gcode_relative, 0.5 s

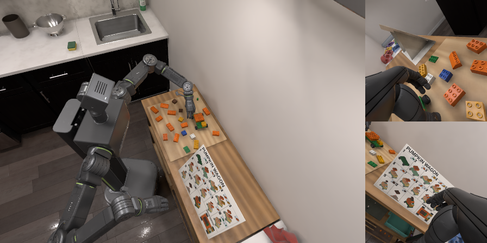R 360 -338 1152, 0 0 -100, 91 42 0, 81, tips 13 -10 103, 18 89 104, 3 90 105, -11 90 102, -24 88 86. L 462 319 934, 1 -4 -100, -28 96 -4, 42, tips 12 -12 104, 20 -67 105, 5 -67 105, -9 -34 56, -18 -33 50. Base. Camera 480 -497 2068, -4 55 -83, 99 10 2

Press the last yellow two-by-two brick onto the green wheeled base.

T2 G91 G1 X-25.1 Y6.6 Z-27.4 A-0.2 B-0.3 C-20.3 S42.6
